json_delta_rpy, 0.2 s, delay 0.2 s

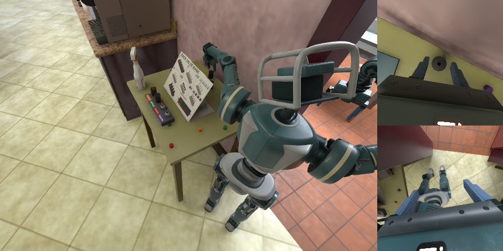R 279 -139 360, -1 0 -100, 0 -100 0, 110. L 522 663 87, 36 -3 -93, -9 -100 -1, 53. Base. Camera -536 -18 907, 47 41 -78, 66 -75 1

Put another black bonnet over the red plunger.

{"left": {"position": {"x": 0.0, "y": 0.0, "z": -7.2}}}
